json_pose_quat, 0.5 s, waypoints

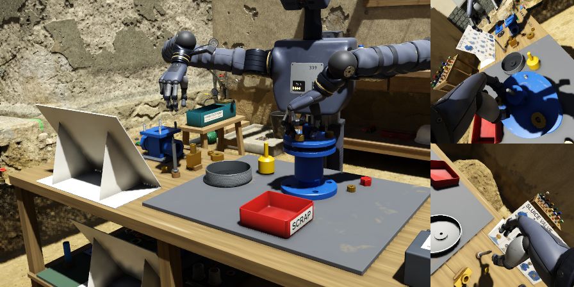R 540 -293 248, 0 0 -100, 100 9 0, 52, tips 15 13 124, 24 80 125, 6 80 125, -10 40 66, -21 39 59. L 558 131 194, 0 0 -100, -10 99 0, 37, tips 15 -20 124, 23 -72 125, 6 -73 125, -10 -40 66, -22 -39 60. Camera 1776 531 536, -84 -47 -27, -48 88 -5
{"right": {"position": [0.540, -0.293, 0.248], "rotation": [0.000, 0.676, 0.737, 0.001], "gripper": 0.052, "thumb": [0.015, 0.013, 0.124], "index": [0.024, 0.080, 0.125], "middle": [0.006, 0.080, 0.125], "ring": [-0.010, 0.040, 0.066], "little": [-0.021, 0.039, 0.059]}, "left": {"position": [0.558, 0.131, 0.194], "rotation": [0.002, -0.051, 0.999, -0.001], "gripper": 0.037, "thumb": [0.015, -0.020, 0.124], "index": [0.023, -0.072, 0.125], "middle": [0.006, -0.073, 0.125], "ring": [-0.010, -0.040, 0.066], "little": [-0.022, -0.039, 0.060]}}

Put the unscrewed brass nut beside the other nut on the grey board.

{"right": {"position": [0.541, -0.291, 0.248], "rotation": [-0.001, 0.678, 0.735, 0.002], "gripper": 0.051, "thumb": [0.015, 0.014, 0.124], "index": [0.024, 0.081, 0.125], "little": [-0.022, 0.039, 0.058]}, "left": {"position": [0.574, 0.134, 0.195], "rotation": [0.001, -0.053, 0.999, 0.000], "gripper": 0.038, "thumb": [0.015, -0.022, 0.124], "index": [0.024, -0.071, 0.125], "middle": [0.006, -0.072, 0.125], "ring": [-0.010, -0.040, 0.067], "little": [-0.021, -0.039, 0.059]}}
